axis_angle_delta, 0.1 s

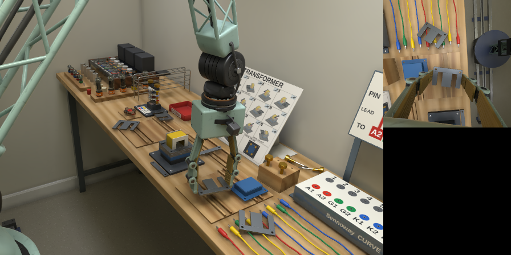R 619 101 72, 0 0 -100, -97 23 0, 95. Camera 104 -513 639, 52 73 -45, 83 -56 5

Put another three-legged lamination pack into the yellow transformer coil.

position: 1.2 6.1 1.9; rotation: 0.00 0.00 1.00 4.5; gripper: 9.0
